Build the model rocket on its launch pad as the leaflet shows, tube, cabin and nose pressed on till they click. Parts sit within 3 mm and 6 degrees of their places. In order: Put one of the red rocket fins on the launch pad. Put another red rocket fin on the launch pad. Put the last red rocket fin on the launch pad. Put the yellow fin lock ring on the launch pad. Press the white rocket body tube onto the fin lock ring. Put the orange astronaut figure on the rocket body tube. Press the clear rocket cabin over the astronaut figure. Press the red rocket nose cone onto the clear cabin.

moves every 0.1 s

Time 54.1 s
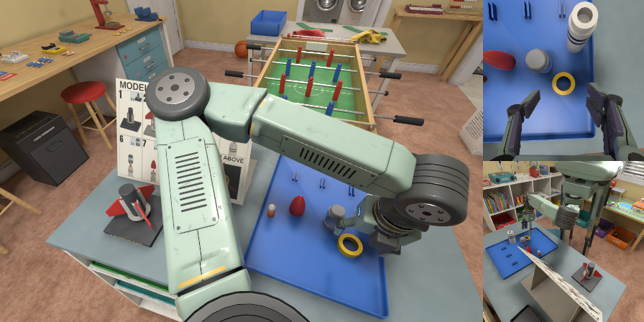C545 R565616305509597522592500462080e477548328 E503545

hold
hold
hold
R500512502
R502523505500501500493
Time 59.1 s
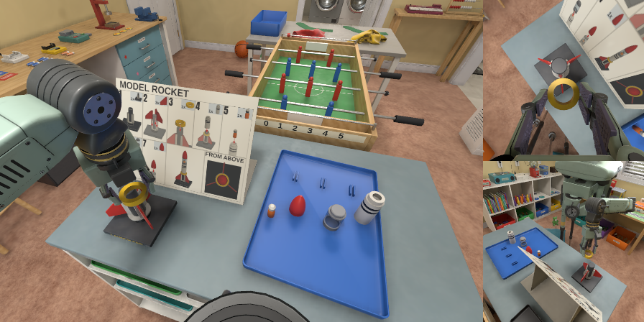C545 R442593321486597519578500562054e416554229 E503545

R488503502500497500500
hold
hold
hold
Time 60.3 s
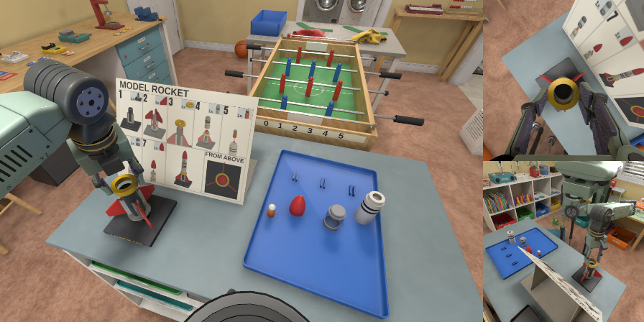C545 R433597330485597518578500563054e414556234 E503545

R499505501
R500506499
R500506499
R500504500
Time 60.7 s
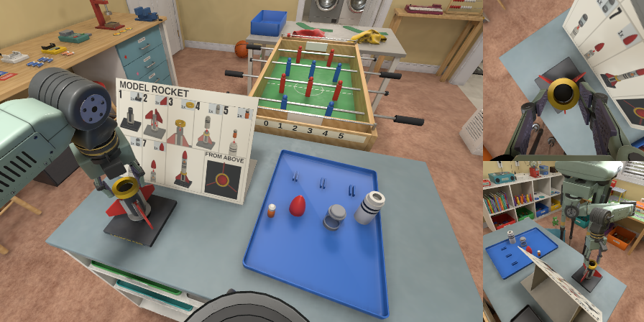C545 R433599330485597518578500563054e414557234 E503545

hold
hold
hold
R500506500
R500512500
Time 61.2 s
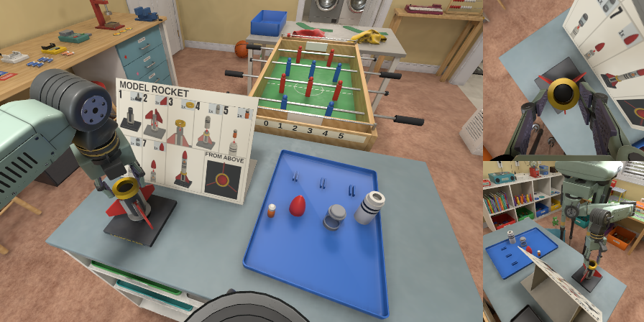C545 R433600330485597518578500563054e414558234 E503545

R501514500
R501512500
R501510500
R500507500
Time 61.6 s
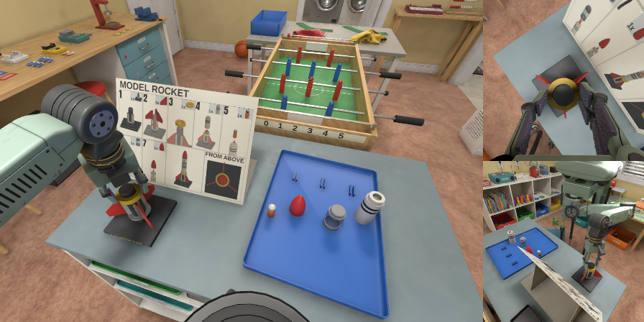C545 R433606330485597518578500563054e413560234 E503545

R500504500
R500502500
hold
hold
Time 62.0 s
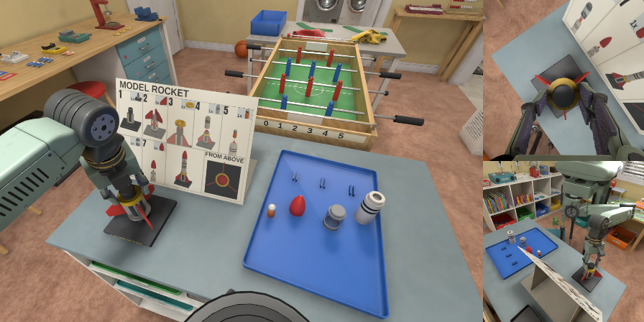C545 R433607330485597518578500563054e413561234 E503545

hold
R500500500500500500517
hold
hold
hold
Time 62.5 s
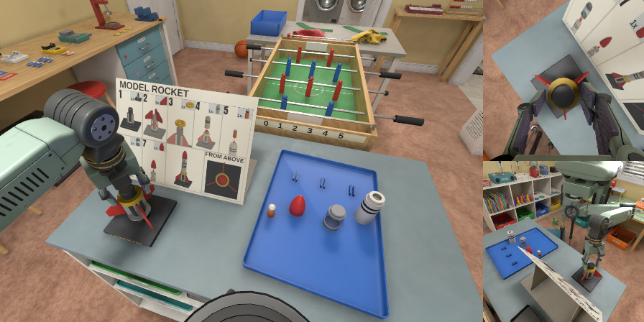C545 R433607330485597518578500563066e413561234 E503545

hold
hold
hold
hold
R503486498500500500508
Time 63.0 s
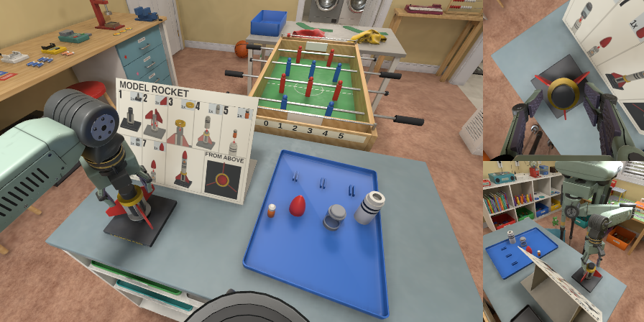C545 R433607330485597518578500563072e413561234 E503545

R506472495500502500496
R511462492501508501500
R519462492502514501500
R534474494502516501500
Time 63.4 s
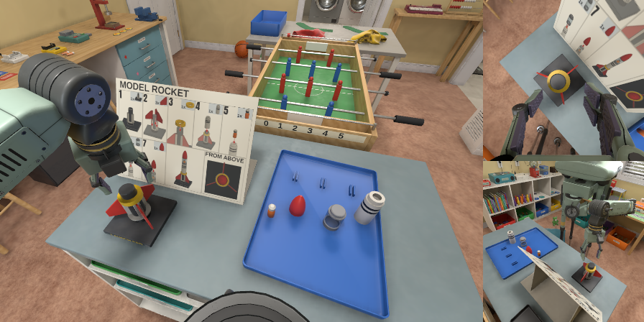C545 R439591327487597522586500552071e415555232 E503545

R547490497501516501500
R554500498501516501500
R553504498502515501500
R554504498502515500500
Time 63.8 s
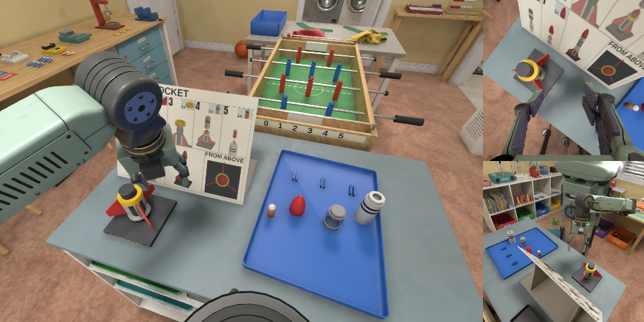C545 R459591326490596527594501534068e415553237 E503545

R556504499502515500500
R555504499502515500500
R555504499502515499500
R554504499502515499500
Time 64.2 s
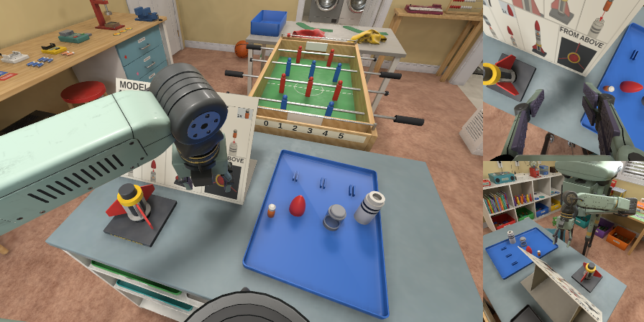C545 R485592325497595532600501509068e416549250 E503545

R555504498502516499500e507492541
R554504498502515499500e510491543
R554504499502515499500
R554504499502515499500e517495552
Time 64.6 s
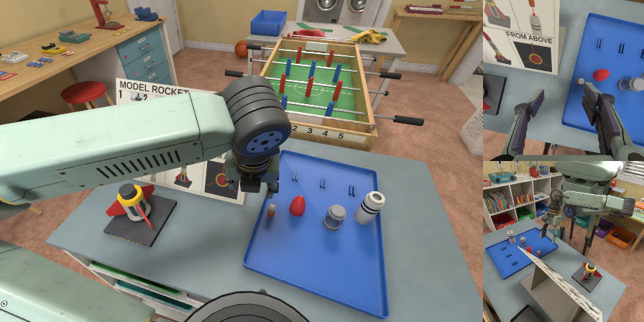C545 R506594324503594534599501490068e421544268 E503545

R554503498502515499500e520503557
R555503498502515498500e525502556
R555503499502516498500e530507557
R554503499502516499500e534505554
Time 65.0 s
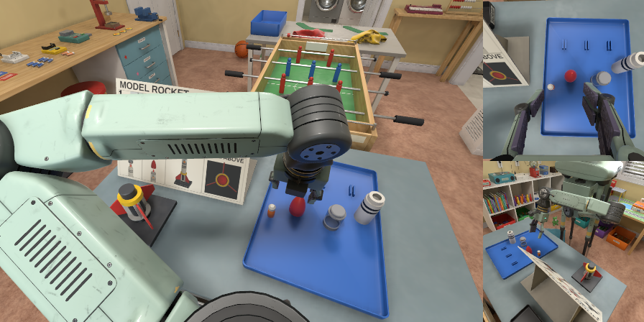C545 R532595323513593535594500465068e432544293 E503545

R554504498502515499500e538501548
R555503498503515498500e542509548
R555503498503515498500e543510544
R555504498502515498500e545504536
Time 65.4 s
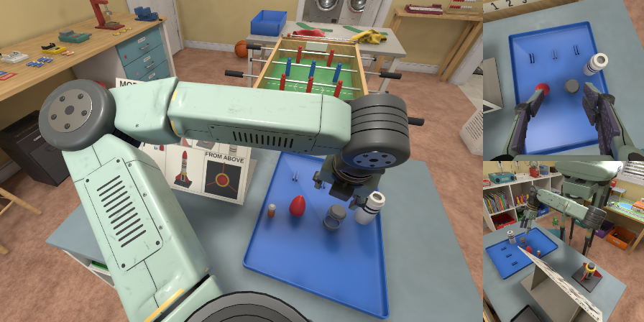C545 R552597323521591535585500448068e450546313 E503545

R554505499502514498500
R548507500502513498500
R541510502501512498500
R529513504501508498500
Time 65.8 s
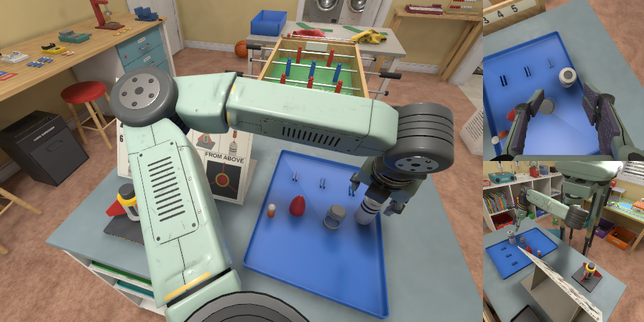C545 R575601322530590531572500431068e467546323 E503545

R517514505
R507509504
R501503502500500500500
hold
hold
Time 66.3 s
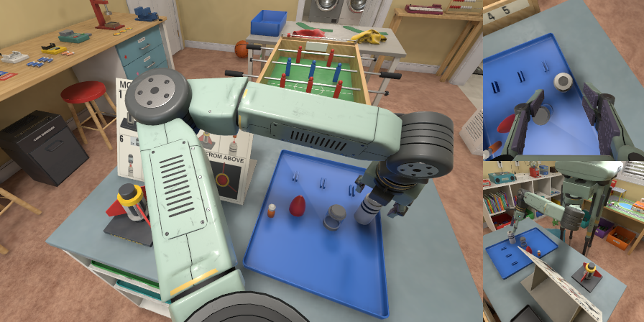C545 R577604324530590531571500430068e471548326 E503545

hold
R503510503
R506521507
R509527510
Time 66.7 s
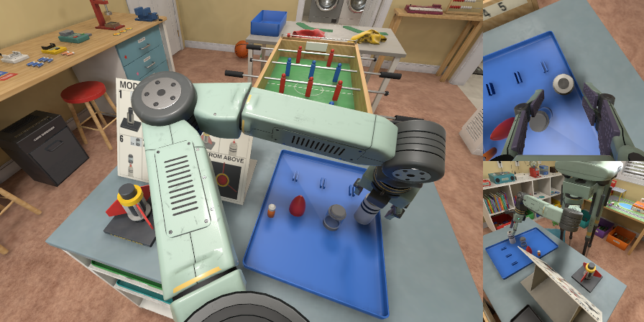C545 R579610326530590531571500430068e472550327 E503545

R509527509500501499492
R507523508
R506520507
R506516506
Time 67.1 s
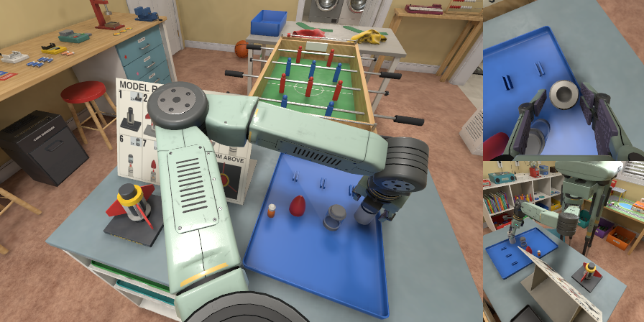C545 R582618329531590531571499429060e475555329 E503545

R504513504
R502507502
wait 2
R500499500500500500470
hold
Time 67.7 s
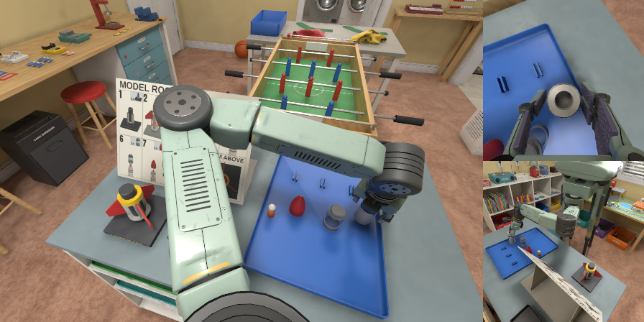C545 R583622330531590531571499429060e476557330 E503545

hold
hold
hold
hold
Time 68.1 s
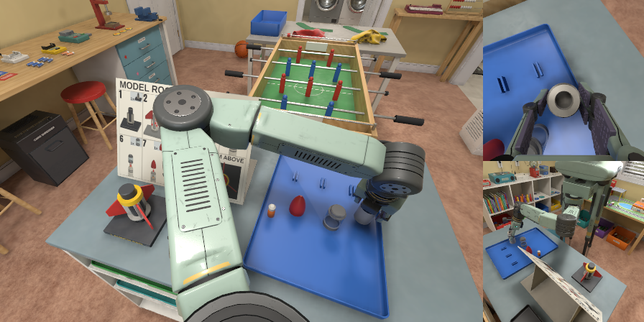C545 R583622330531590531571499429051e476557330 E503545

hold
hold
hold
hold
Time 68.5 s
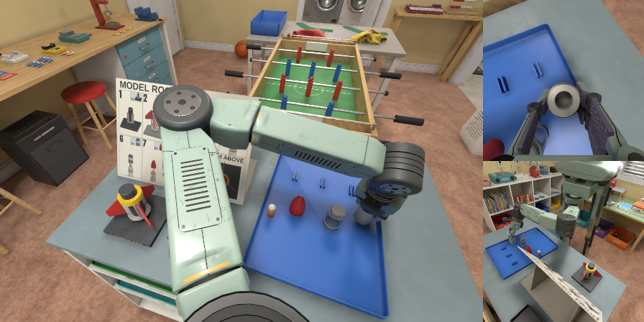C545 R583622330531590531571499429042e476557330 E503545

hold
hold
R500489500
R500476500500499500500
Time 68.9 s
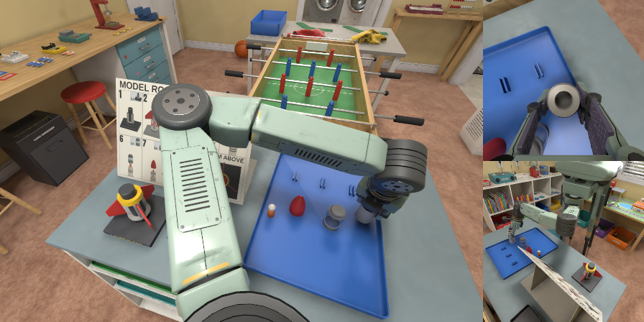C545 R583619330532590531571499429042e476556330 E503545

R500467500500496500500
R499463500500492500500
R492457500500487500500e502484495
R483454499500485500500e498492496
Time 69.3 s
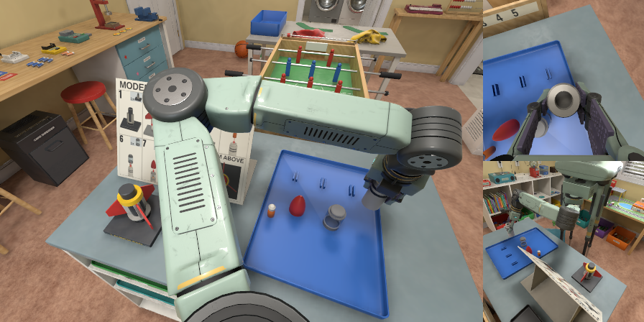C545 R581602330527590535580499440042e476549328 E503545

R472457498500485500500e487490491
R463463498500485501500e477485486
R457470497500484501500
R453475496500482501500
